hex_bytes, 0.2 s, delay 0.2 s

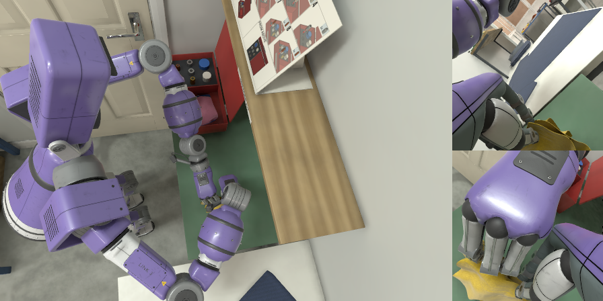R 110 991 201, 16 96 -24, -18 27 95, 0, tips 15 33 125, 20 49 125, 6 48 126, -12 47 121. L 45 990 189, 31 92 -23, -18 30 94, 0, tips 16 -39 124, 21 -54 124, 1 -51 127, -13 -47 121. Base. Camera 1113, 10 93 36, 99 -11 0

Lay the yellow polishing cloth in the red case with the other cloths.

80F86B8538B58287E0FFF80080080080080080080080080080080080082086A85B8BC8167C8FFF800800800800800800800800800800800800800800800
